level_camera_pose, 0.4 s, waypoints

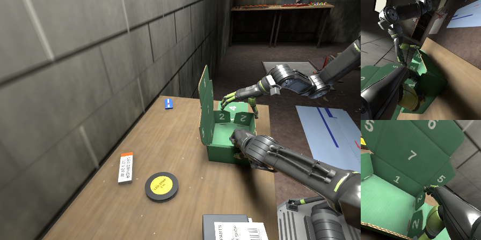R 221 480 731, -17 99 4, -93 -17 33, 96, tips 14 -25 115, 21 119 115, 4 120 116, -12 121 112, -29 118 92. L 166 502 516, -32 88 35, -35 23 -91, 14, tips 15 -35 121, 24 -66 125, 9 -63 124, -10 -43 56, -22 -41 51. Base. Camera 1356, -4 56 83, 100 6 0
R555620433483599504407483533096t500500500i500500500m500500500r500500500l500500500 L541625379468588535465523409014t500500500i500500500m500500500r500500500l500500500 B500500500

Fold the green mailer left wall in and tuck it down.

R553620433483599504407483533096t502499500m500501501l500500499 L542627379476582551459539418000t506469485i496524490m496520489
